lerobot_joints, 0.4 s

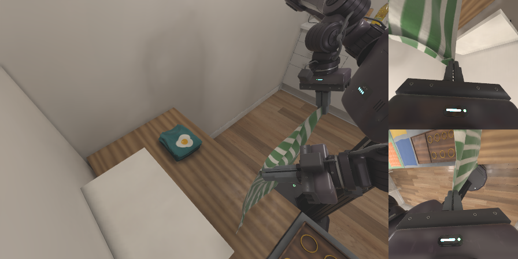R joints 118 23 -84 111 -71 45 151, 311 59 1328, -29 31 -91, 61 -67 -42, 2. L joints 137 89 -117 130 -55 -10 -66, 526 278 1325, 78 -24 -57, 29 96 0, 2. Torso joints 905. Base. Camera 684 489 1725, 4 -66 -75, -100 -2 -3
{"right_j1.pos": 117.7, "right_j2.pos": 22.6, "right_j3.pos": -84.1, "right_j4.pos": 111.2, "right_j5.pos": -71.0, "right_j6.pos": 45.1, "right_j7.pos": 151.1, "right_grip.pos": 2, "left_j1.pos": 137.4, "left_j2.pos": 89.1, "left_j3.pos": -117.2, "left_j4.pos": 130.1, "left_j5.pos": -54.9, "left_j6.pos": -9.7, "left_j7.pos": -66.3, "left_grip.pos": 2, "t1.pos": 905.1, "forward.pos": 0.0, "left.pos": 0.0, "turn_left.pos": 0.0}

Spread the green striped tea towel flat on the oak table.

{"right_j1.pos": 116.9, "right_j2.pos": 23.2, "right_j3.pos": -84.4, "right_j4.pos": 112.7, "right_j5.pos": -70.7, "right_j6.pos": 43.4, "right_j7.pos": 151.3, "right_grip.pos": 0, "left_j1.pos": 135.9, "left_j2.pos": 89.6, "left_j3.pos": -117.9, "left_j4.pos": 130.6, "left_j5.pos": -53.2, "left_j6.pos": -11.1, "left_j7.pos": -67.1, "left_grip.pos": 0, "t1.pos": 905.1, "forward.pos": 0.0, "left.pos": -0.1, "turn_left.pos": 0.0}
